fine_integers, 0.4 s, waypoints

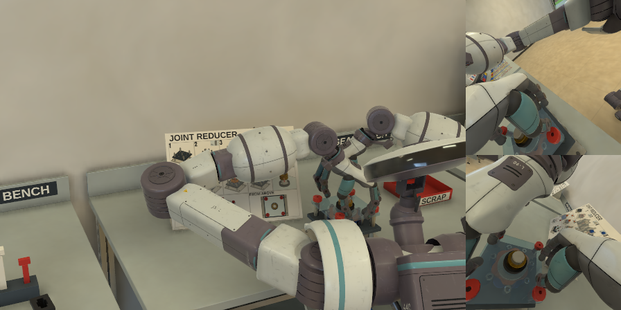R 652 12 127, 0 2 -100, 5 100 2, 31, tips 22 35 152, 34 86 155, 9 86 154. L 511 -7 128, 0 -2 -100, 5 100 -2, 31, tips 23 -35 152, 34 -86 154, 9 -86 154. Base. Camera -974 568 959, 91 -13 -39, -13 -99 2
65201,1219,12739,-755,-31359,-325,3073,2170,3520,15231,3376,8647,15471,881,8619,15430,51123,-716,12813,-847,-31398,370,3089,2251,-3494,15228,3414,-8600,15433,921,-8645,15450,0,0,0

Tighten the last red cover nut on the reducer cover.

66863,798,12664,-722,-31390,-346,4024,1744,2519,15325,3362,8653,15480,877,8606,15487,49544,-404,12732,-816,-31384,393,3921,2504,-2604,15344,3411,-8605,15430,924,-8637,15453,-7,-8,-2
